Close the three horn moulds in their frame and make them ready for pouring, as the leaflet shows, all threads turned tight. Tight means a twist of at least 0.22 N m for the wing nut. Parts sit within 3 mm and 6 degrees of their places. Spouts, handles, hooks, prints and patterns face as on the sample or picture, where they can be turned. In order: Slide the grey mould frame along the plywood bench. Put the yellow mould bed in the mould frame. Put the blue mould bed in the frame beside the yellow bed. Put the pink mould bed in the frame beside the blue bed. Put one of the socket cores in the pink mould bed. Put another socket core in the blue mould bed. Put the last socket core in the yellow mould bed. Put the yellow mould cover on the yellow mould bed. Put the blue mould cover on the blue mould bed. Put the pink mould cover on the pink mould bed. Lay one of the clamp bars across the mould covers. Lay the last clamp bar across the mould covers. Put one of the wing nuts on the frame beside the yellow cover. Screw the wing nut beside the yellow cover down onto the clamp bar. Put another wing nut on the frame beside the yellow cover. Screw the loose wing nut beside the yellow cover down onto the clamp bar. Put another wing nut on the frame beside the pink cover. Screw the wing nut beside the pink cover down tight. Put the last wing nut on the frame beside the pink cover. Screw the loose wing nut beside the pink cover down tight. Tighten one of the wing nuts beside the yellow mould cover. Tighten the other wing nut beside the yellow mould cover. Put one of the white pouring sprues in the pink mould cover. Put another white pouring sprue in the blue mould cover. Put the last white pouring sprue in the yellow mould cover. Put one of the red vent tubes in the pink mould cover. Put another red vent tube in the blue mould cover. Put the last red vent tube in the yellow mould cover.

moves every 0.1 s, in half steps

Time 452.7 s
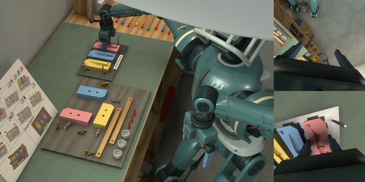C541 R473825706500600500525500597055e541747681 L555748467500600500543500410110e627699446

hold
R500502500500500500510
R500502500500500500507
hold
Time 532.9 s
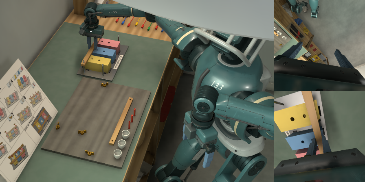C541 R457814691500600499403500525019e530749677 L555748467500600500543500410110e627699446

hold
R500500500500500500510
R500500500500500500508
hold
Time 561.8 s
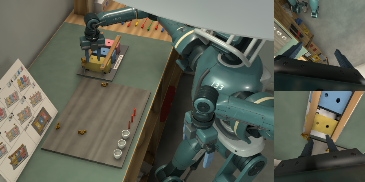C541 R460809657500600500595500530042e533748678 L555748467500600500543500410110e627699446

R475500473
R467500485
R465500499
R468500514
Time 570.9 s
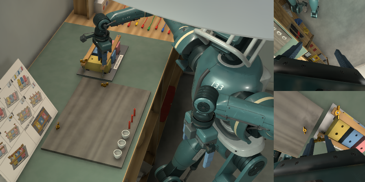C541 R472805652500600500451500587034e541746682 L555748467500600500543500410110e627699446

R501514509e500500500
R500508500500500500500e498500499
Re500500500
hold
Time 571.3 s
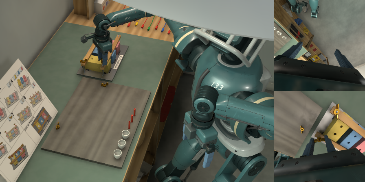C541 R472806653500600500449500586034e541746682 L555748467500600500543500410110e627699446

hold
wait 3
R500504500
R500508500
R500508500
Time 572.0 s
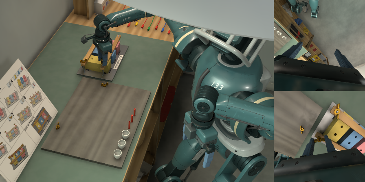C541 R472807653500600500449500586034e541746682 L555748467500600500543500410110e627699446

R500506500
R500504500
R500504500
hold
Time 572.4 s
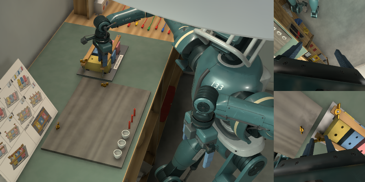C541 R472808653500600500449500586034e541746682 L555748467500600500543500410110e627699446

R500502500
hold
R500502500
R500504500
R500508500
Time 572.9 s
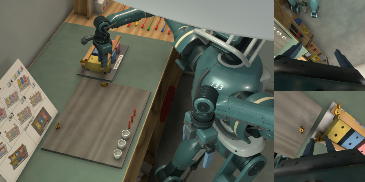C541 R472809653500600500449500586034e541746682 L555748467500600500543500410110e627699446

hold
hold
hold
R500504500
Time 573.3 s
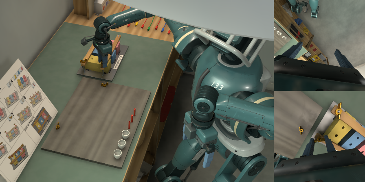C541 R472810653500600500449500586034e541746682 L555748467500600500543500410110e627699446

R500506500
R500504500
R500502500500504500500
R500502500500532500500
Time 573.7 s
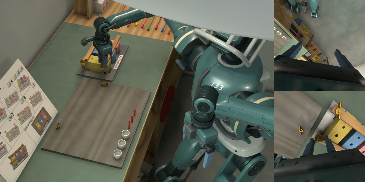C541 R472810653500600500453500588034e541746682 L555748467500600500543500410110e627699446

R500502500500562500500
R500502500500588500500
R500502500500602500500
R500502500500608500500e501506503
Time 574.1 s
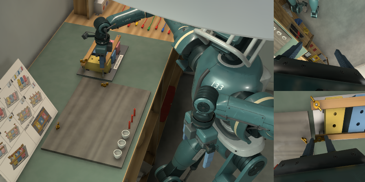C541 R472810653500600500519500598034e541745682 L555748467500600500543500410110e627699446

R500502500500610500500
R500502500500610500500
R500502500500610500500
R500502500500610500500
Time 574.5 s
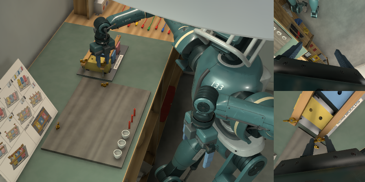C541 R472810653500600500586500551034e541746682 L555748467500600500543500410110e627699446

R500502500500608500500
R500502500500610500500
R500502500500608500500
R500502500500588500500e499508502
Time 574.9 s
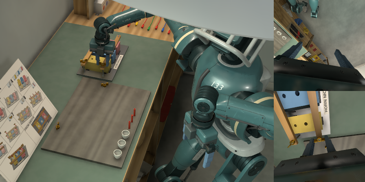C541 R472811653500600500597500474034e541745681 L555748467500600500543500410110e627699446

R500502500500564500510
R500502500500534500508
hold
hold
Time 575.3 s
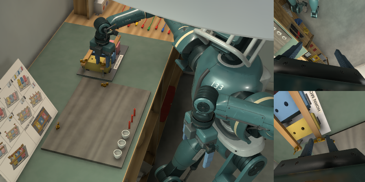C541 R472811653500600500588500453042e541746682 L555748467500600500543500410110e627699446

R501498503
R506494513
R516490522
R528490516
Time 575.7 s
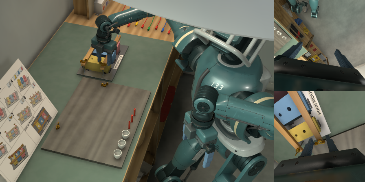C541 R475809656500600500589500454042e544746682 L555748467500600500543500410110e627699446

R539492505
R541496493
R535498484
R521500475
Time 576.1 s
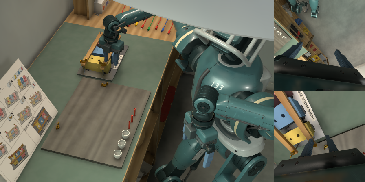C541 R483809654500600500589500454042e551743684 L555748467500600500543500410110e627699446

R509500467
R494500460
R481500456
R470500463
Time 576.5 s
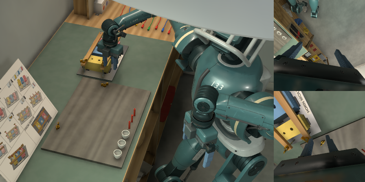C541 R480809645500600500589500454042e546744683 L555748467500600500543500410110e627699446

R467502480
R466502499
R468500513
R475500525
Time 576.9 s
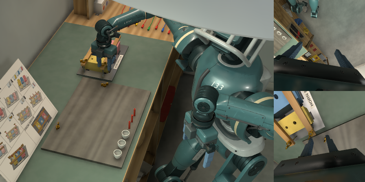C541 R474809646500600500589500454042e540746681 L555748467500600500543500410110e627699446

R486500535
R505500542
R520500547
R530500537
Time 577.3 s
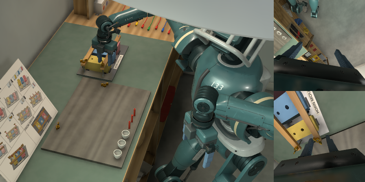C541 R475809655500600500589500454043e544745682 L555748467500600500543500410110e627699446

R533500520
R535500501e533500509
R534500486e525504506
R523500474e508496501
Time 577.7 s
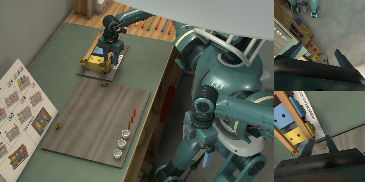C541 R482809654500600500589500454043e551744684 L555748467500600500543500410110e627699446

R511500466e492496497
R494500456e478510497
R480500453e463512492
R470500463
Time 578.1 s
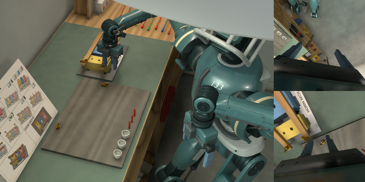C541 R480809645500600500589500454042e546745683 L555748467500600500543500410110e627699446

R469500479
R480500491
hold
hold
hold
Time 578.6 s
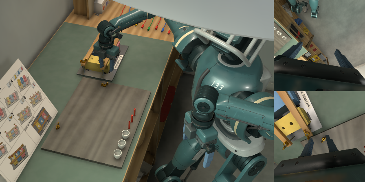C541 R477809644500600500589500454042e542746682 L555748467500600500543500410110e627699446

R485500508
R473500516
R474500527
R487500533
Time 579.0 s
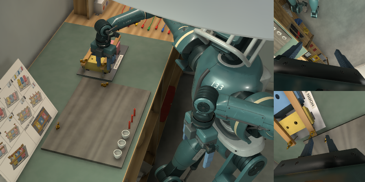C541 R473809647500600500589500454042e540746681 L555748467500600500543500410110e627699446

R505500542
R520500547
R530500537
R535500520
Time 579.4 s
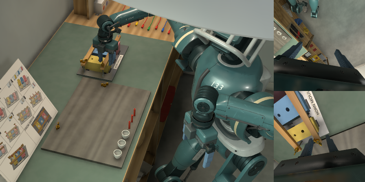C541 R476809655500600500589500454043e546744683 L555748467500600500543500410110e627699446

R535502501
R534502488
R525500475
R511500466
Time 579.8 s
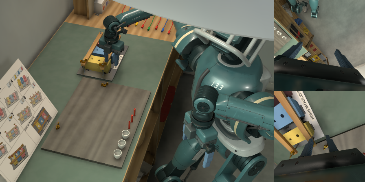C541 R483809653500600500589500454043e551743684 L555748467500600500543500410110e627699446

R494500456
R480500453
R470500463
R466500482
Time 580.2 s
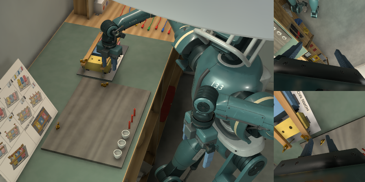C541 R480809645500600500589500454042e544744682 L555748467500600500543500410110e627699446

R466500499
R468500513
R475500523
R486500535
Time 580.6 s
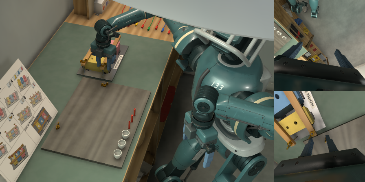C541 R473809647500600500589500454042e540746681 L555748467500600500543500410110e627699446

R504500544
R520500547e534496511
R530500537
R533500520
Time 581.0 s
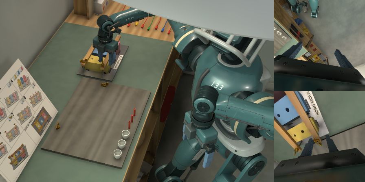C541 R476809655500600500589500454043e546745683 L555748467500600500543500410110e627699446

R535500501
R534500488
R523500474
R512500464
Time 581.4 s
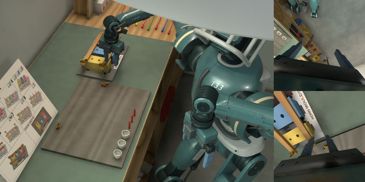C541 R483809653500600500589500454043e551743684 L555748467500600500543500410110e627699446

R494500456
R479500455
R470500463
R467500480
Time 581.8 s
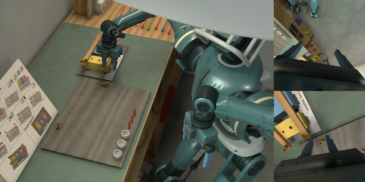C541 R479809645500600500589500454042e544745682 L555748467500600500543500410110e627699446

R466500499
R468500514
R477500526
R485500533
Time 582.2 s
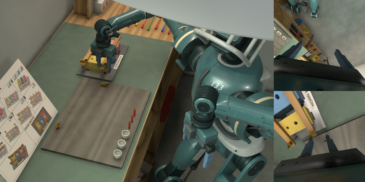C541 R473809647500600500589500454042e540746681 L555748467500600500543500410110e627699446

R490498522
R492496506
hold
R497500497
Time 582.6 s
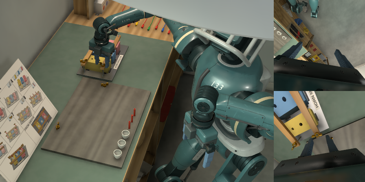C541 R472808649500600500589500454042e540746681 L555748467500600500543500410110e627699446

R499500497
hold
hold
R500494500
R499490497500498500505
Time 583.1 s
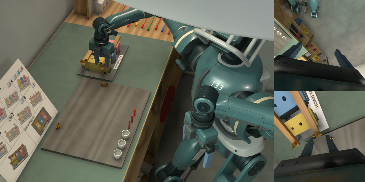C541 R471808649500600500589500454042e539746681 L555748467500600500543500410110e627699446

R492486485500484500500
R486486468500466500500
R477492450500440500500
R470500437500418500500
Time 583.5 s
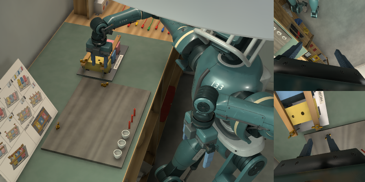C541 R468805642500600500598500479047e534747679 L555748467500600500543500410110e627699446

R467506434500408500500
R470506439500404500500
R473506442500402500500
R474506447502404501500
